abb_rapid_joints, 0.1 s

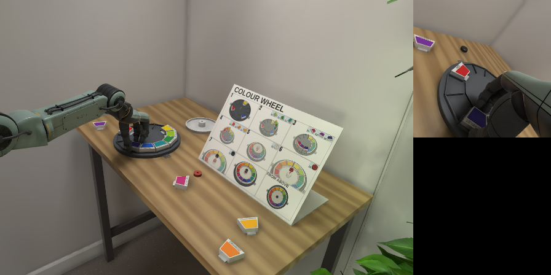R joints -20 -5 98 8 -53 -15, 508 202 43, 6 1 -100, 85 53 6, 42, tips 19 22 149, 31 82 150, 8 84 151, -14 52 67. Torso joints 843. Base. Camera 82 -741 615, 56 68 -47, 79 -61 5
MoveAbsJ [-20.1,-5.5,97.8,8.5,-52.7,-14.8], vmax, fine, tool0;
g_MoveTo 41.8;
Set_thumb [18.9,22.1,148.9];
Set_index [31.1,81.7,149.8];
Set_middle [7.8,84.4,150.7];
Set_ring [-13.8,52.2,67.2];
Set_torso [843.3];
Set_base [0.0,0.0,0.0];

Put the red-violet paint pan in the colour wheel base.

MoveAbsJ [-19.5,-6.2,101.7,6.3,-55.6,-11.4], vmax, fine, tool0;
g_MoveTo 58.7;
Set_thumb [18.9,14.1,148.9];
Set_index [31.1,93.7,149.8];
Set_middle [7.8,95.4,149.7];
Set_ring [-13.8,49.2,74.2];
Set_base [-0.2,0.0,0.0];
